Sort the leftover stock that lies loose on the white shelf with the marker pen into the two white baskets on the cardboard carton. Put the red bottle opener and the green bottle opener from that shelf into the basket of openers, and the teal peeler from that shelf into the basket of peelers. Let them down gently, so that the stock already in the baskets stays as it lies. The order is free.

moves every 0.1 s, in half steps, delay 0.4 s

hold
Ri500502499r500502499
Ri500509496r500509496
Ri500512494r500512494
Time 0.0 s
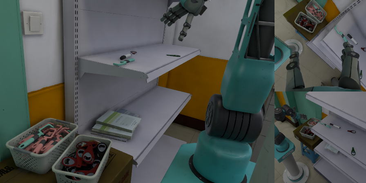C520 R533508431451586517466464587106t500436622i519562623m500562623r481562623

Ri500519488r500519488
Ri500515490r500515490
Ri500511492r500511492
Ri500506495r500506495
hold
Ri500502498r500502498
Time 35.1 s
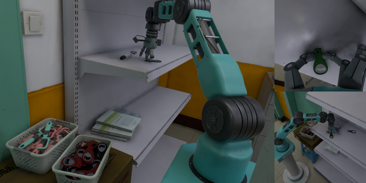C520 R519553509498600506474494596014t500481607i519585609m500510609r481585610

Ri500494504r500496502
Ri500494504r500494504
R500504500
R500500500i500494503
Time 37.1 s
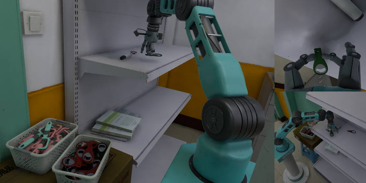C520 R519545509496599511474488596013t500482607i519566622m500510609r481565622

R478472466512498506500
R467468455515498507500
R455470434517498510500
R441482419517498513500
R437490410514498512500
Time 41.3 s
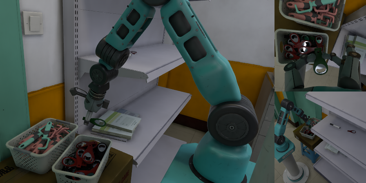C520 R462601419472593526508476597013t500482607i519566622m500510610r481565622

R489538454503538508500
R488542457500536507500
R491546464500536507500
R494550475500534507500
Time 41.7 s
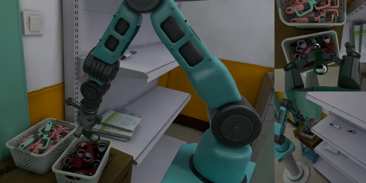C520 R460608409475591534535476591013t500482607i519566622m500510610r481565622

R496548488502528506500
R499542496501520504500
R500532497
R500522500
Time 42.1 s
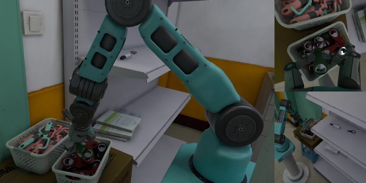C520 R458617402480589540558477578013t500482607i519566622m500510610r481565622

R500516500
R500514500
R500510500
hold
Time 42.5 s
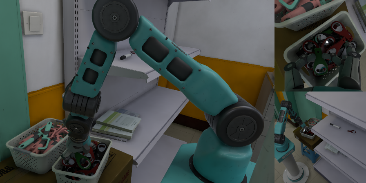C520 R458624401482589542565478573013t500482607i519566622m500510610r481565622

hold
hold
R500498500t500505498m500493497
Rt500500501m500499500
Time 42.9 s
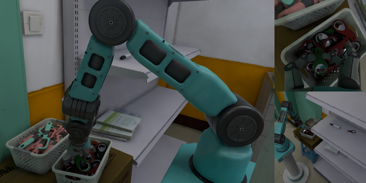C520 R458626401482589542565478573013t500482607i519566622m500510610r481565622

R500496500t500499500m500501500
R500496500
R500496500t500498499m500502499
Rt500496500i500510495m500507499r500510495
R501498502t500494501i500514492m500510499r500512494
Rt500496501i500513492m500508500r500514491
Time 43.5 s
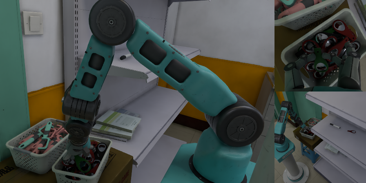C520 R458626401482589542565478573014t500482608i519566622m500510610r481565622

Rt500498500i500510493r500512491
Rt500501500i500509493m500502500
R500498500r500508494
R500492500t500498501m500504500
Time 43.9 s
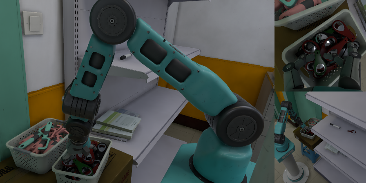C520 R458625401482589542565478573025t500478608i519575617m500517609r481575617

R500482500t500495501m500506500
R500470500t500495500i500501499r500502498
R500456503500502500500
R501436504501504502500
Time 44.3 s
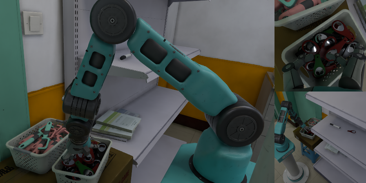C520 R458625401482589542565478573028t500478607i519585610m500520609r481583611

R503416510502504503500
R504400516504506505500
R506390523504510505500
R506386523505510506500
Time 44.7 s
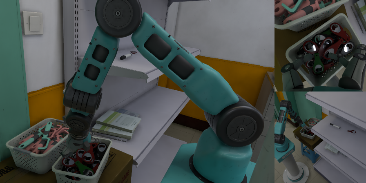C520 R458618402482589542565478572038t500473608i519586609m500526610r481586609

R508384524505510506500
R508386524505510506500
R507386527505510506500
R509390536505510506500
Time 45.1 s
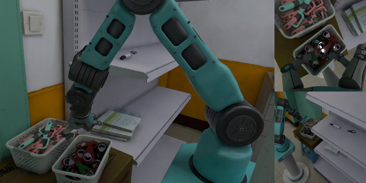C520 R459597405481587545570479568039t500472608i519586609m500526610r481586609

R515396548506510505500
R520406565506510505500
R523416577506510505500
R526430590506512505500
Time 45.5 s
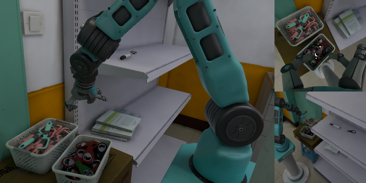C520 R460573411480585549575481563039t500472608i519586609m500526610r481586609

R527440596507510507500
R529454602509510506500
R532460605508510504500
R531472608508510504500
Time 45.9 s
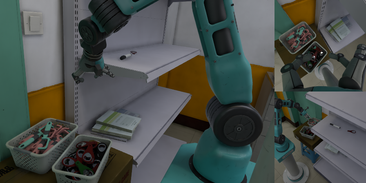C520 R465554424481582554580482557039t500472608i519586609m500526610r481586609

R535476610508510504500
R534484611508510504500
R534488611508512504500
R534492611508512504500
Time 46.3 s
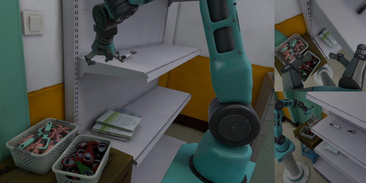C520 R471544446482578559585482549039t500472608i519586609m500526610r481586609

R534496611508510504500
R534498611510510503500
R534502611510510503500
R534504611510510503500
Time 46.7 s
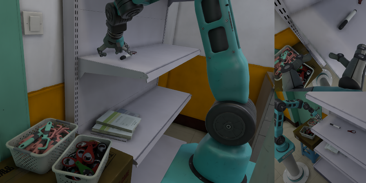C520 R478541469484575565589483542039t500472608i519586609m500526610r481586609

R536504612510510503500
R534504611510510503500
R534504611510512503500
R534506611508512501500
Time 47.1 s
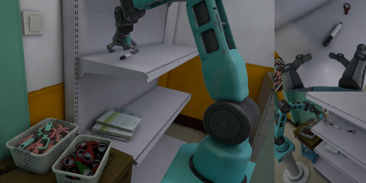C520 R484541492487570570592482534039t500472608i519586609m500526610r481586609

R535504610508510501500
R535504610508510501500
R534504611511512502500
R534506611510512500500
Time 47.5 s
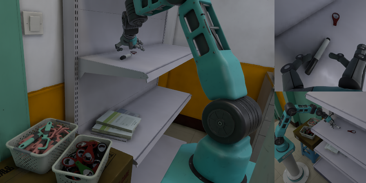C520 R491542516492566575595482526039t500472608i519586609m500526610r481586609

R532504610510510500500
R528504601510510500500
R526502587510508500500
R521502566507506500500
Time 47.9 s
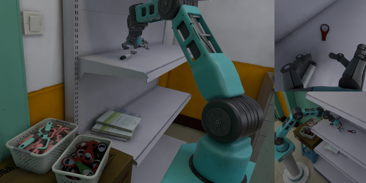C520 R498542539498561579597482517039t500472608i519586609m500526610r481586609

R514500547504504499500
R506500525503504500500
R504500512
R500498503
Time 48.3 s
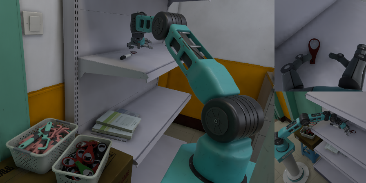C520 R504543559503556583598481510039t500472608i519586609m500526610r481586609

hold
hold
hold
R498506504
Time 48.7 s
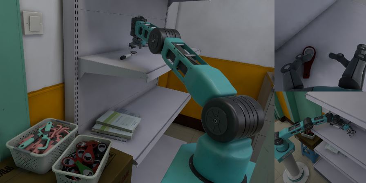C520 R506543564504555583598481507039t500472608i519586609m500526610r481586609

R497514507
R494524509
R496524508
R496526508
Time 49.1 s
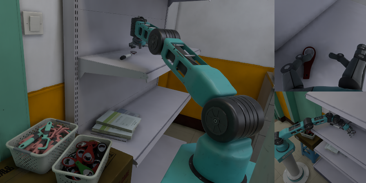C520 R505543564504555583598481507039t500472608i519586609m500526610r481586609

R500518503
R498516501
R502510499
R503512498
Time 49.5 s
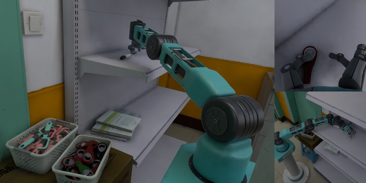C520 R504548566504555583598481507039t500472608i519586609m500526610r481586609

R505510494
R509510486496500498500
R515508479495500496500
R523508471495500496500
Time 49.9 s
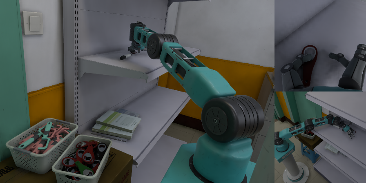C520 R504550566504555584598482507039t500473607i519586609m500526610r481586609

R527508463495500496500t500500501
R532508455492500496500
R534508451490500497500
R539510447489500495500
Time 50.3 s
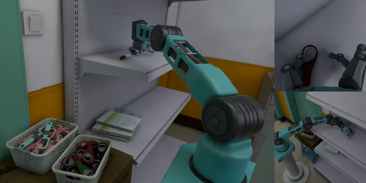C520 R507550563504556582598482507039t500473607i519586609m500526610r481586609

R542508445489500495500
R544508441489500495500
R543510440489500495500
R543508440489500495500
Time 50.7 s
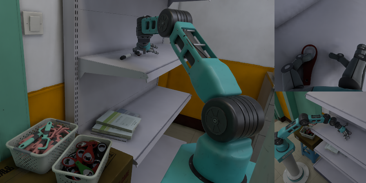C520 R513550554505560580598482508039t500472608i519586609m500526610r481586609

R542508442489502495500
R542508445489502495500
R537508449490500497500
R535508453492500496500
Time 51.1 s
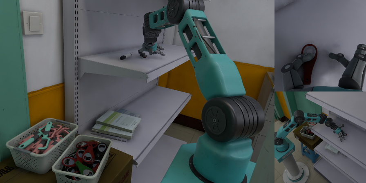C520 R523550540506566575598481509039t500472608i519586609m500526610r481586609

R531508458492500496500
R526508464
R522508472495500496500
R515508479495500496500
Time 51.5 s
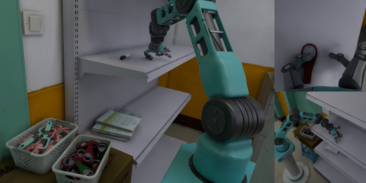C520 R530550530507570571598481509039t500472608i519586609m500526610r481586609

R511506487
R505500494496500498500
R502490496494500499500
R499484496490500500500
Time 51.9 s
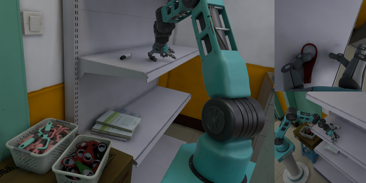C520 R534550524508572569598481509039t500472608i519586609m500526610r481586609

R495480494482502503500
R492484489475504506500
R489488481469506508500
R488494477464508509500
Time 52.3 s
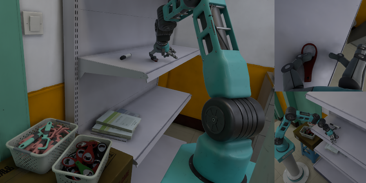C520 R535549523508575565598481510039t500472608i519586609m500526610r481586609

R485498476463508507500
R485500476463508507500
R484502475464506504500
R488500477468506503500
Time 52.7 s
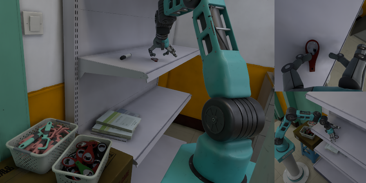C520 R533546519506588548599488509039t500472608i519586609m500526610r481586609

R488500479472506503500
R494500485480506502500
R493502490484504502500
hold
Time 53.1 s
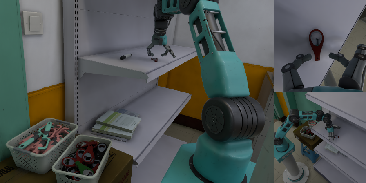C520 R530546513505597524600493507039t500472608i519586609m500526610r481586609

R499502498496500501500
hold
R500500500
hold
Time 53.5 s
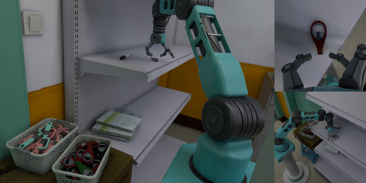C520 R528546511504599513600495504039t500472608i519586609m500526610r481586609

hold
R504506505499500498500
R507512507496500498500
R506522508493500497500
R505524504493500497500
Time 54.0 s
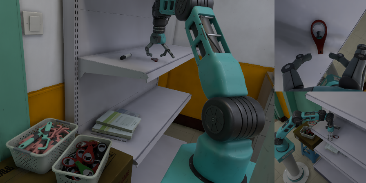C520 R529546511504599512600495504039t500472608i519586609m500526610r481586609

R501524502494500499500
R500516500
R500516500
R500514500
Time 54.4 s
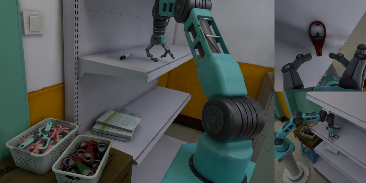C520 R530549512506599509600494504039t500472608i519586609m500526610r481586609

hold
hold
hold
Rt500503501m500496500
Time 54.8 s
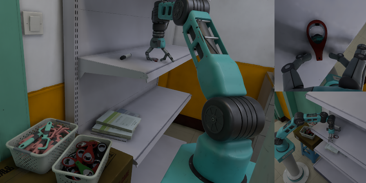C520 R530553512506600507600494505039t500473608i519586609m500526610r481586609

Rt500504501m500495500
Rm500495500
Rm500495500
Rt500503501m500495500
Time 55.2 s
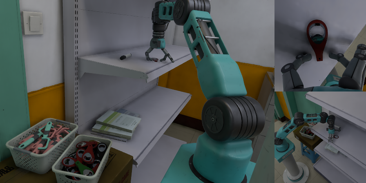C520 R529553512505600507600494505038t500473607i519586609m500526610r481586609

Rm500495500
Rt500503501m500495500
Rt500503501m500495500
Rt500504501m500495500
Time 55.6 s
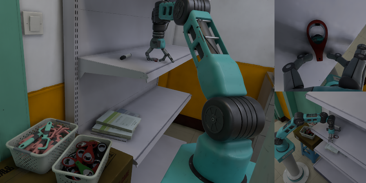C520 R529553512505600507600494505029t500476607i519586609m500520610r481586609

Rt500504501m500495500
Rt500504501m500495500
Rt500504501m500495500
Rt500499501m500499500
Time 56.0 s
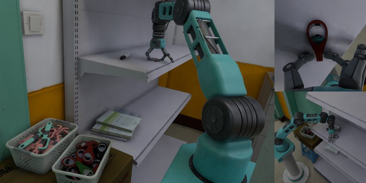C520 R529553512505600507600494505020t500479607i519586609m500514610r481586609

Rt500502499i500499501m500495496r500499501
Rt500505497i500495504m500490493r500495504
Rt500507497m500487492
Ri500495504r500495504
Rt500509497i500495504m500486492r500495504
Ri500495504r500495504
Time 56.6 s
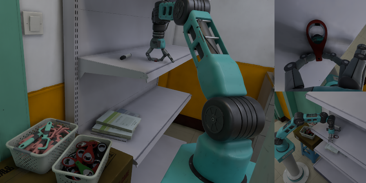C520 R530553512505600507600494505014t500481607i519586609m500510609r481586609

Ri500494504r500494504
Ri500494504r500494504
R502504499i500494504r500494504
R502500499i500494503r500494503
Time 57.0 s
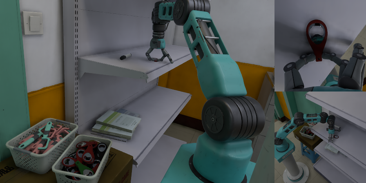C520 R530553512505600507600494505013t500482607i519580614m500510609r481580614

R500496500i500495503r500495503
R500492500
R500490500i500495503r500496502
R500488500503500500500
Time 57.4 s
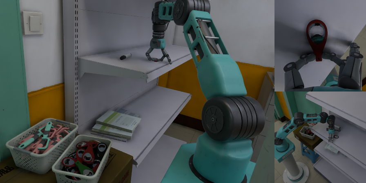C520 R530553512506600507600494505013t500482607i519574618m500510609r481573618

R500484500506500501500
R500482500508500501500
R500480500508498501500
R500480500508498501500
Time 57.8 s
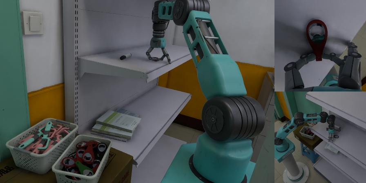C520 R530552512506600507600494505013t500482607i519570620m500510609r481569621

R500482500507500503500
R500484500507500503500
R500488500507500503500
hold
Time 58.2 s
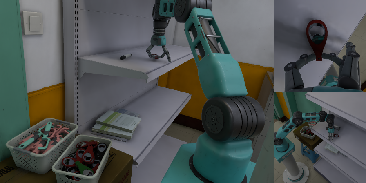C520 R530548512505599512600494505013t500482608i519568621m500510609r481566622

hold
hold
R496496491499496498500
R490492480499490498500
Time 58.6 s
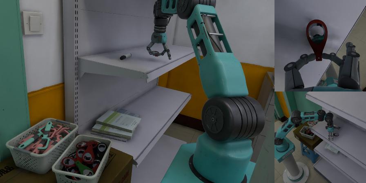C520 R530545512503598517600496505013t500482608i519568621m500510609r481566622

R480486462499484496500
R471484447498478494500
R460486428498470494500
R454490415498464494500
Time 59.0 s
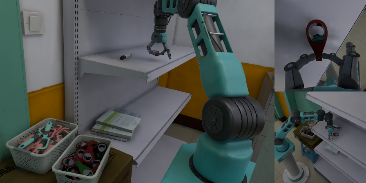C520 R529544511503598517600495507013t500482608i519568621m500510609r481566622

R450494407499462491500
R449498406497462490500
R450500403499460491500
R450500403499460491500
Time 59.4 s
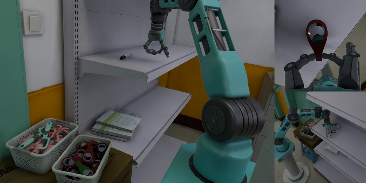C520 R523542499504598517597492524013t500482608i519568621m500510609r481566622

R451498405499462491500
R449498406499462491500
R449500406499462491500
R448504404499460491500t500509495m500487493r500499500
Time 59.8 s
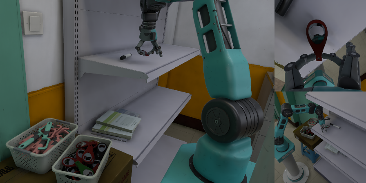C520 R514541481505598517587487547013t500482608i519568621m500510609r481566622

R449512406499460491500
R452520406499462491500
R452532409499462491500
R453540411499462491500
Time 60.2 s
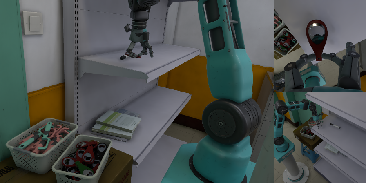C520 R502541459507598519567481572013t500482608i519568621m500510609r481566622

R455550417499460491500
R458560422499460491500
R462570426499462491500
R465576431499462491500
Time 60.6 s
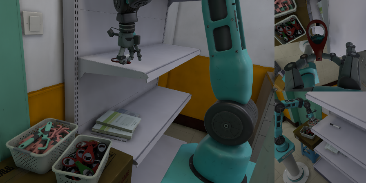C520 R494545442508598521546478586013t500482607i519568621m500510610r481565622

R469582436500462490500
R471586442500462490500
R473590448500462490500
R476592453500460493500
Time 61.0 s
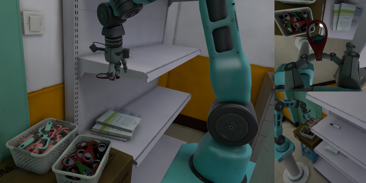C520 R484559424509597523515476596013t500482607i519568621m500510610r481565622

R480596458500460493500
R482598461501462492500
R484592467501466492500
R486580473501470492500
